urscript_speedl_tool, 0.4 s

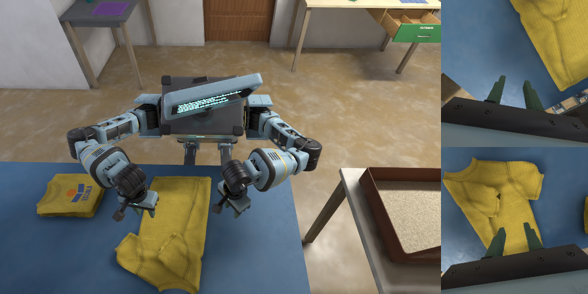R -254 821 409, 0 100 0, -98 0 19, 38. L 44 822 421, 0 100 0, -61 0 79, 38. Base. Camera 1000, 0 76 65, 100 0 0

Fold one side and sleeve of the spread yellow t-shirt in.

speedl(in_tool([0.000, 0.000, 0.000, 0.00, 0.00, 0.00]), a=5) # right
rq_move(166) # right
speedl(in_tool([0.000, 0.000, 0.000, 0.00, 0.00, 0.00]), a=5) # left
rq_move(167) # left
set_base([0.000, -0.098, 0.000])
